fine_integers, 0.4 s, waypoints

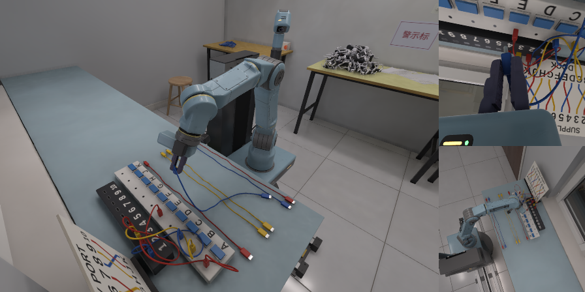R 107 -559 156, -6 -41 -91, 92 34 -21, 11. Base. Camera 478 -782 555, -55 58 -60, 72 70 2
10746,-55940,15624,16164,24110,-5638,1078,0,0,0

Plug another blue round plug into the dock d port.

16548,-59252,13801,17726,20365,-6171,505,-65,7,1
